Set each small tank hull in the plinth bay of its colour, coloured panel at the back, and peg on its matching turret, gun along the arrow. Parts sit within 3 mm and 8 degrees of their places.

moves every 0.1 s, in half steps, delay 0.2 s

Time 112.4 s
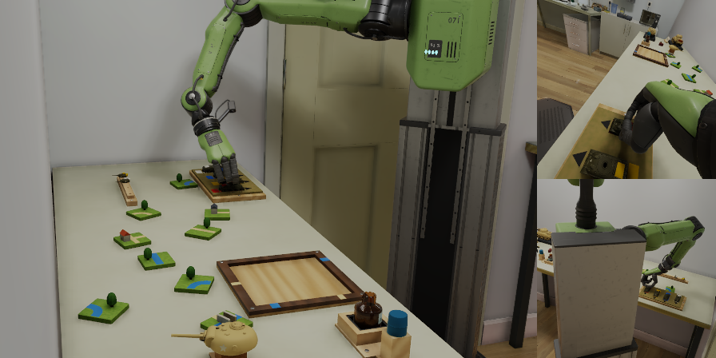C516 R481610624529595509526501404000t519540605i519551607m507543573r490540565e484505672

R499486501498498493500t499494501i499507500m500500501r500500502
R493478493493496496500t499489502i498514501m500500502r500500503
R485472486489496500500t499488502i498513501
R477474489493502499500t500492502m500500502
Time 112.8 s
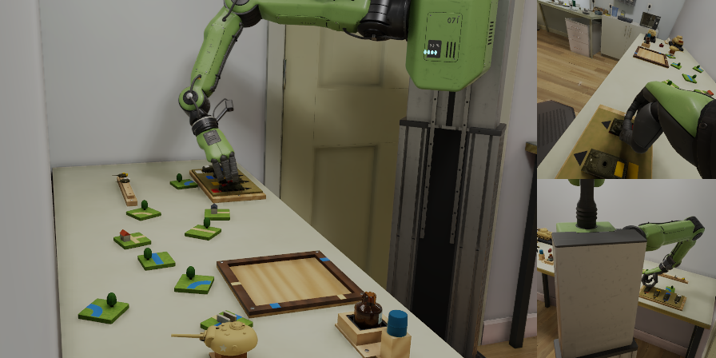C516 R481609624532594509527500404000t518539605i519553607m507543571r490540563e484505671

R474478498500508497500t500497500
R480486503504508496500
R490492505504506496500
R494498503503504497500
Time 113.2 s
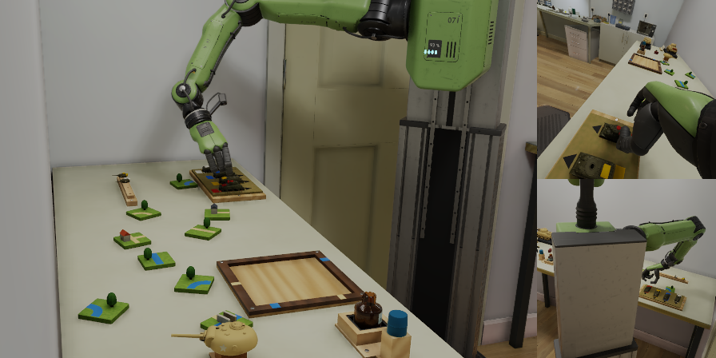C516 R477604622533594504526495404012t517528607i517566608m507543574r490540566e485505673

hold
hold
hold
R510506501501500499500
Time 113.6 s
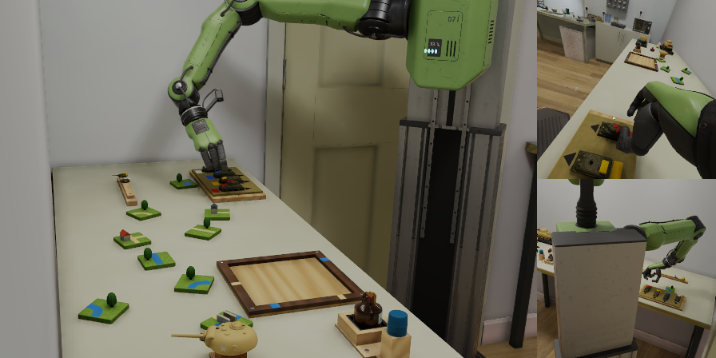C516 R475602623535593505523496403012t517528607i517566608m507543574r490540566e484504673

R517512502503502497500
R521522504504504498500
R523528505504506501500
R517524505503506503500
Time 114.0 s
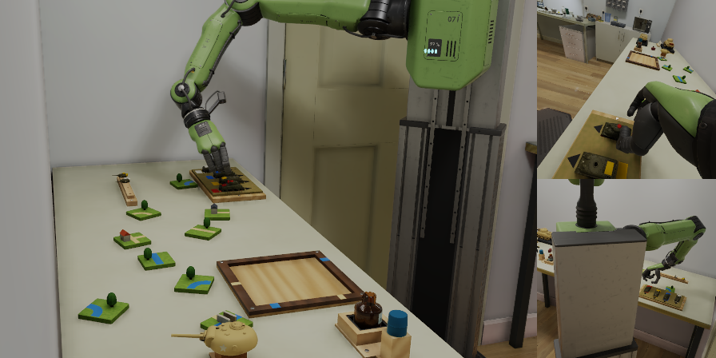C516 R477604623536593506522498402012t517528607i517566608m507543574r490540566e484505673

R509516503500504506500
R503514500499502507500
R503514500499502507500
R500510500500502506500
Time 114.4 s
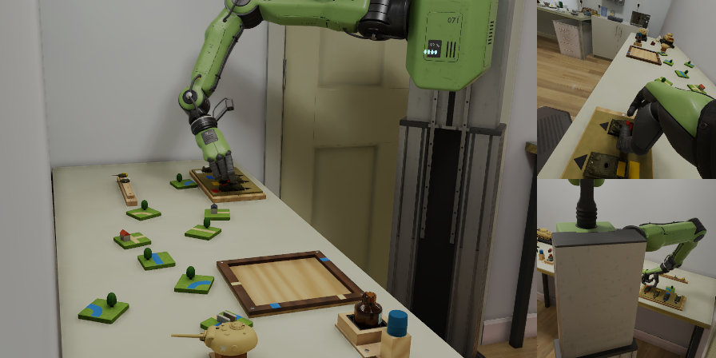C516 R480609624534594506519499402012t517528607i517566608m507543574r490540566e485506674

R500506500500502503500
hold
hold
Rt500505500i500496500
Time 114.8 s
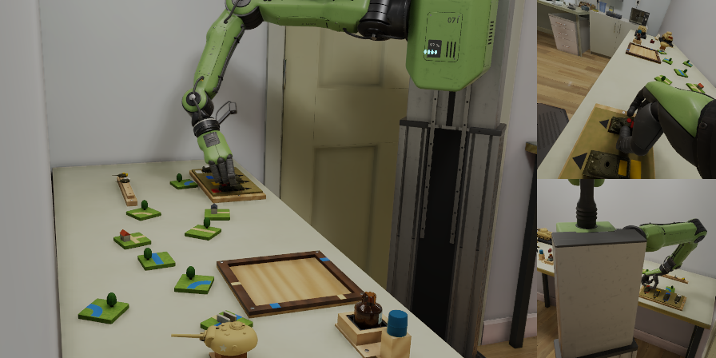C516 R480611624531595505517500402012t517528607i517566608m507543574r490540566e485507675

Ri500495500
Ri500495500
Ri500495500
Rt500498499i500499499
Rt501501498i501497498m500500498r500500499
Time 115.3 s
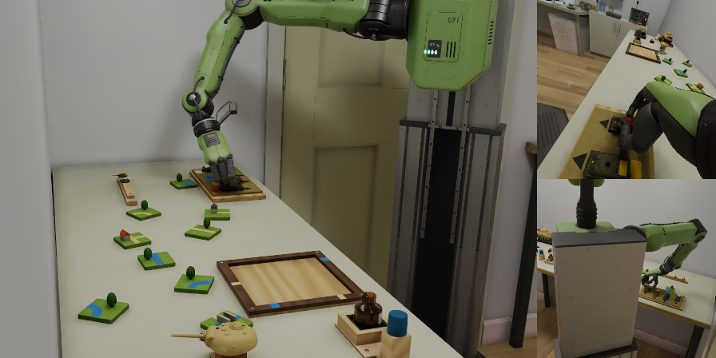C516 R480611624531595505517500402006t517531607i518562608m507543574r490540566e485507675

Rt501504497i501496497m500500497r500500497
Rm500500497
Rt500505498i501495498m500500497r500500497
Ri501494498m500500497r500500497
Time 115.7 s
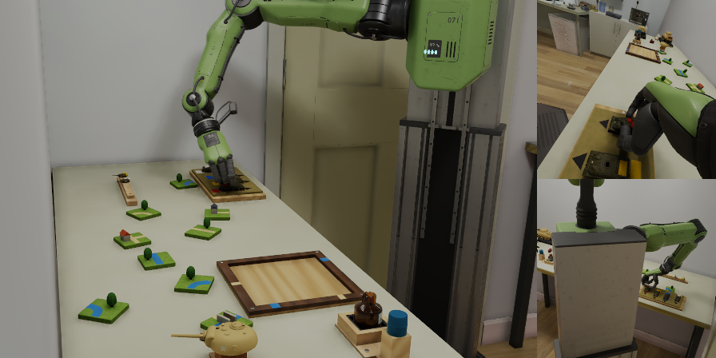C516 R480611624531595505517500402007t518531607i518561608m507543572r490540565e485507675

Rm500500497
Rm500500497r500500497
hold
R500500500500496503500t500505497m500500497r500501497
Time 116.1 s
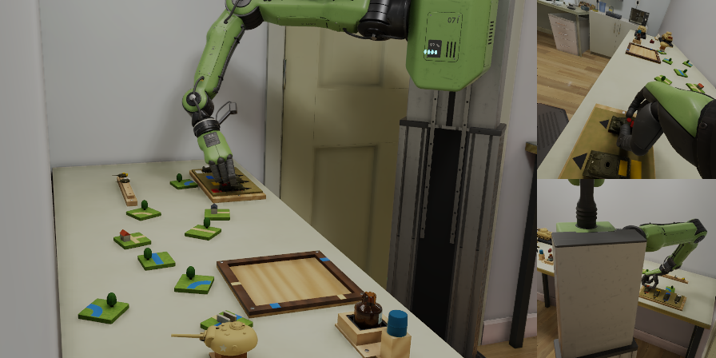C516 R480611624531595505517500402006t518531607i518561608m507543569r490540561e485507675

R500500500499490504500
R501500499499486507500m500500497r500501498
R501500499500486506500
R503500500499486504500m500501498r500501499
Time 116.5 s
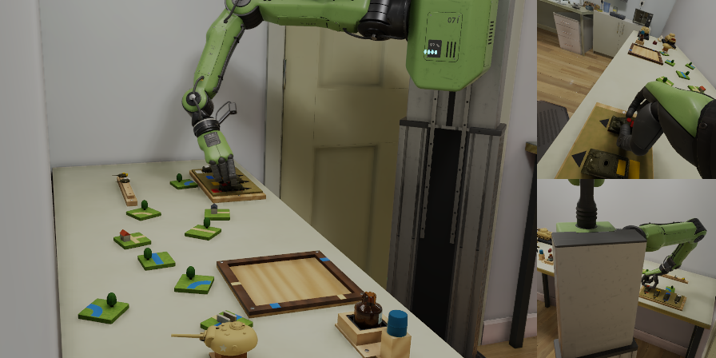C516 R480611624529596506522500402006t518531607i518561608m507543565r490541558e485507674

R503500500499486504500
R501500501499486504500
R500500500499486504500
R501500499497486506500
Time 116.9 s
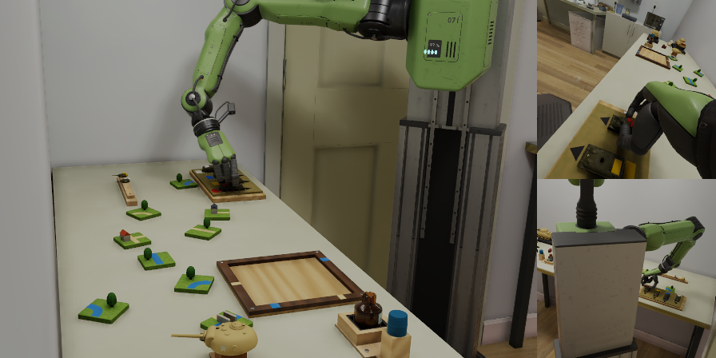C516 R480611624524597508532500405007t518531607i518561608m507544563r490542557e484505672

R501500499499488504500
R501500501500492503500
hold
hold
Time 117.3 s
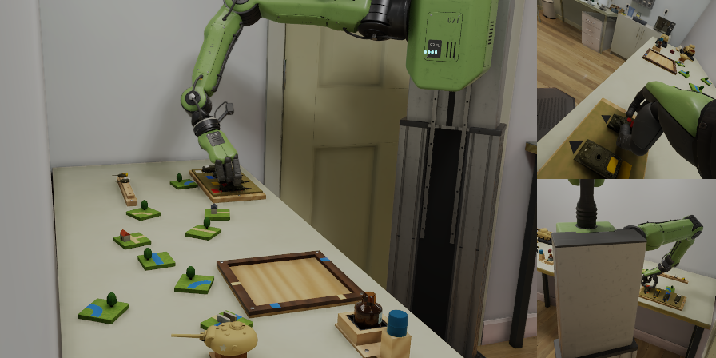C516 R480611624520597509540500409007t519531607i518561608m507544563r490542556e484505669

hold
R501498499499494501500
R501498499497490503500t499504498m500501500r500501499
R500500500499492504500t499502499i501496498m500500501r500501500
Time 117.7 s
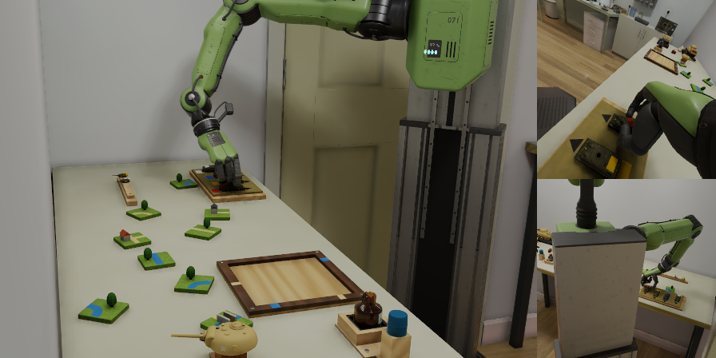C516 R480611624520598509542500409007t518531607i518561608m507544563r490542556e484504669

R500500500m500500502r500500501
R500498500500500500500m500499503r500499503
hold
hold
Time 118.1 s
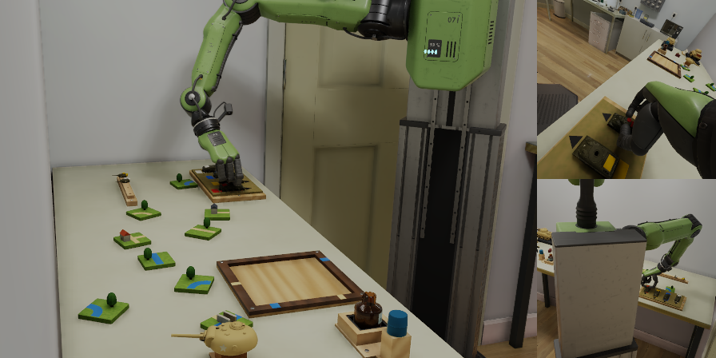C516 R480611624518598509546500411007t518531607i519561608m507544564r490543557e484504668

Ri500497499
Rt500501500i500499500
Rt500499500i500501500m500500499r500500499
Rt500497500i500502500
Rt500496501i500504500
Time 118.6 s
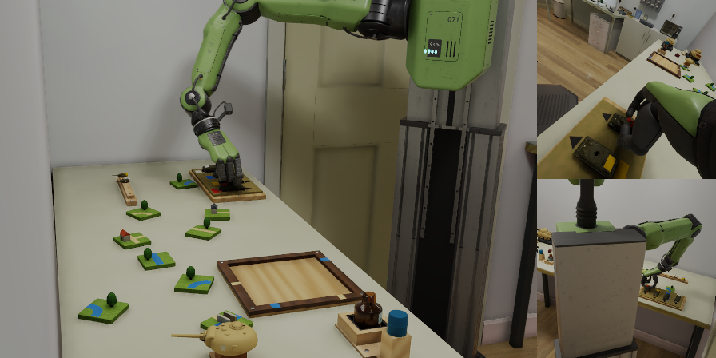C516 R480611624518598509546500411006t518531607i518561609m507544566r490542559e484504668

Rt500498500i500504500m500500502r500500501
Rm500500505r500499504
Ri499501499m500500506r500499505
Rm500500506r500499505
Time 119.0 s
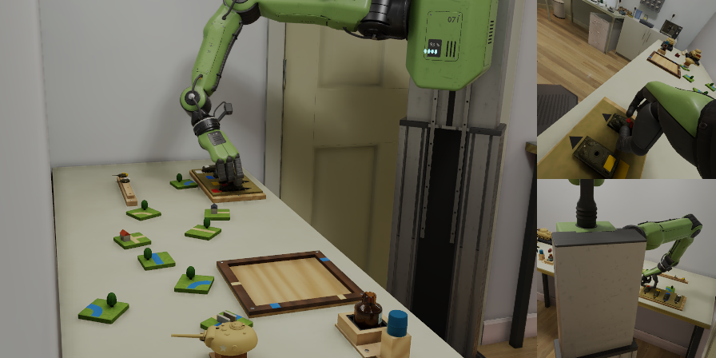C516 R480611624518598509546500411012t518528608i518565608m507544565r490542558e484504668

R500496500500498497500r500499504
R499492499498498496500m500500503
R497482497497498492500
R497474497497500489500r500500501
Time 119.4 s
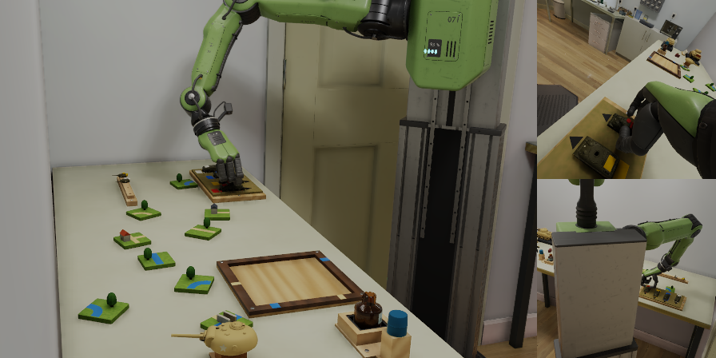C516 R480610624519598509546500411012t518528607i517566608m507544572r490541564e484504668

R493472493495510487500
R485472486493520490500
R475470479488528492500
R468472475487534493500
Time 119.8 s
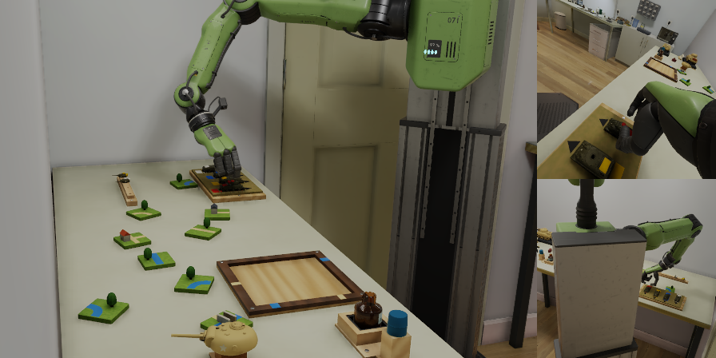C516 R480606623526596506544494410012t518528607i517566608m507544574r490540566e484504669

R464478471487536496500
R460482470489538500500
R455488471489538503500
R454492473490538505500
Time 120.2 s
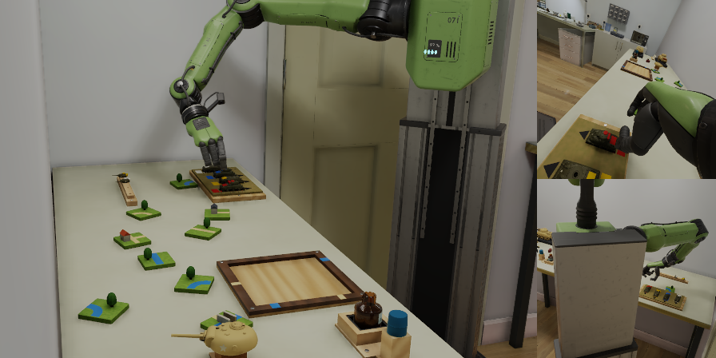C516 R473600617530595491522484404012t518528607i517566608m507544574r490540566e486507678

R454496476490538507500
R453498477490538507500
R453500480492538506500
R451502481493538507500
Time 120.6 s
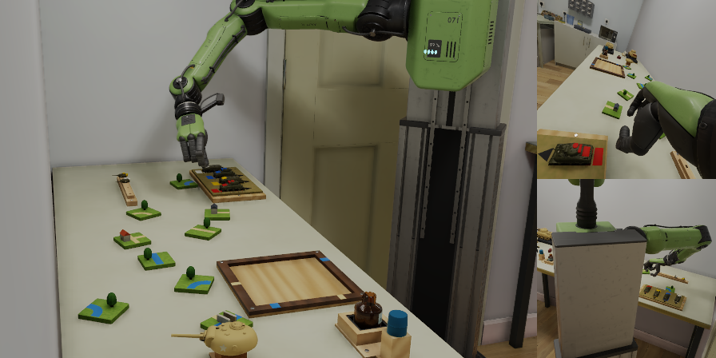C516 R463598611523595477495477403012t518528607i517566608m507544574r490540566e488511685

R451504484493536507500
R453504486493536507500
R454502487495538509500
R456500491495538509500
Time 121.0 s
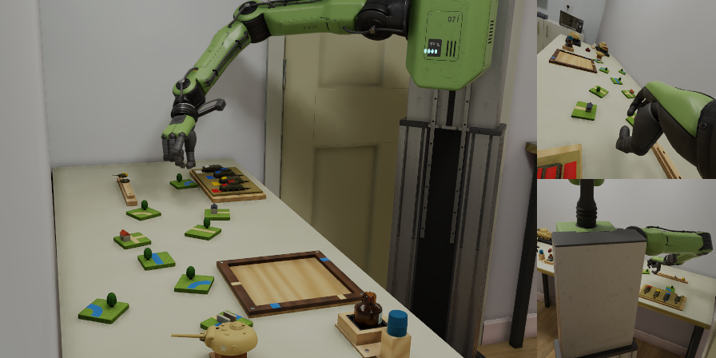C516 R452598607510594467470472409012t518528607i517566608m507544574r490540566e490517689

R457500495495538509500
R459500497495538509500
R460500498495538509500
R460500501496538507500
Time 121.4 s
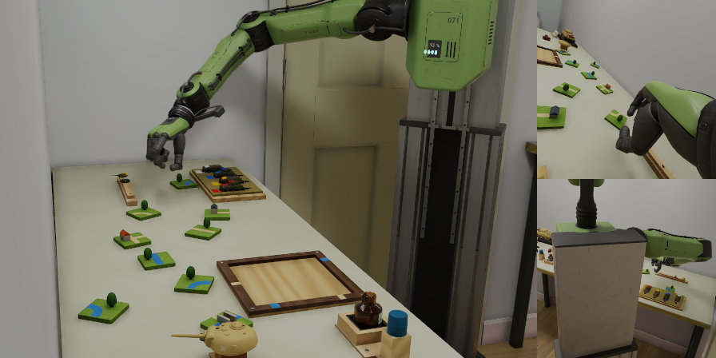C516 R442598605495593463448466422012t518528607i517566608m507544574r490540566e493523691

R462500505496538507500
R465500508497538506500
R466500509497540506500
R468498511499540504500
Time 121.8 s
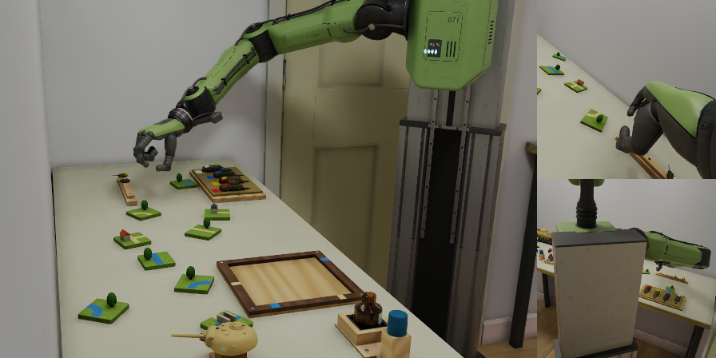C516 R433598606480591463430460440012t518528607i517566608m507544574r490540566e495531693

R469500512497538503500
R471500514499538501500
R474500516500540500500
R476498516500540500500
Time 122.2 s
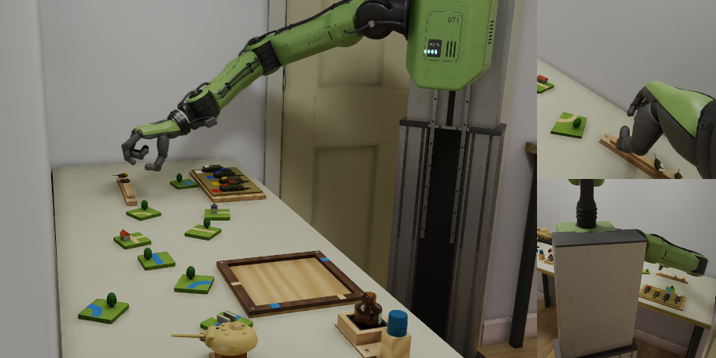C516 R426598609468589469417457463012t518528607i517566608m507544574r490540566e498540692

R475498518500538497500
R476498519500538497500
R478498520501538496500
R479496522501538493500
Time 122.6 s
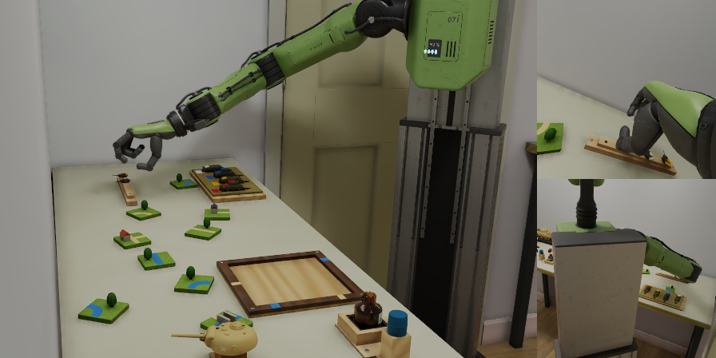C516 R420598613461590479410458488012t518528607i517566608m507544574r490540566e500549687

R484496523501538493500
R485496524501538490500
R487496526501538490500
R487496526500538489500
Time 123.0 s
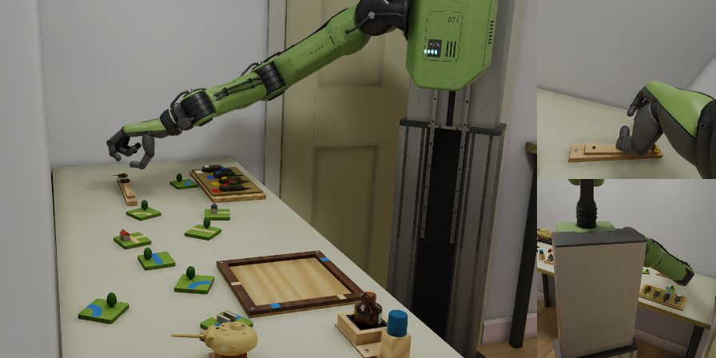C516 R416598618461592491408463514012t518528607i517566608m507544574r490540566e501555680

R491500524500536489500
R492500526500536486500
R496502527500536486500
R496502527498536484500
